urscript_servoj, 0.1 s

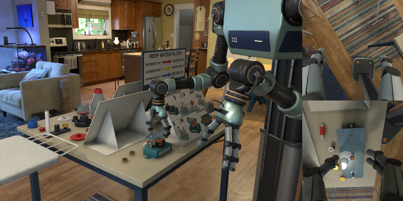R joints -14 19 103 19 -89 -119, 333 -324 899, 0 0 -100, -56 83 0, 68, tips 0 -43 146, 12 42 147, -12 42 147. L joints -17 -1 136 -1 -100 89, 368 243 1062, 34 0 -94, 0 -100 0, 126, tips 0 75 145, 12 -74 147, -12 -74 147. Torso joints 916. Base. Camera 749 845 1386, -30 -92 -25, -95 31 1
servoj([-0.2464, 0.3390, 1.8006, 0.3321, -1.5486, -2.0843]) # right
rq_move(118) # right
set_thumb([0.000, -0.043, 0.146]) # right
set_index([0.012, 0.042, 0.147]) # right
set_middle([-0.012, 0.042, 0.147]) # right
servoj([-0.2942, -0.0118, 2.3809, -0.0125, -1.7407, 1.5619]) # left
rq_move(0) # left
set_thumb([0.000, 0.075, 0.145]) # left
set_index([0.012, -0.074, 0.147]) # left
set_middle([-0.012, -0.074, 0.147]) # left
set_torso([0.916])
set_base([0.000, 0.000, 0.0000])

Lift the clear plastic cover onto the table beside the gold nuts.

servoj([-0.2471, 0.3392, 1.8023, 0.3316, -1.5483, -2.0835]) # right
rq_move(130) # right
set_thumb([0.000, -0.038, 0.146]) # right
set_index([0.012, 0.037, 0.147]) # right
set_middle([-0.012, 0.037, 0.147]) # right
set_base([0.000, 0.000, 0.0002])
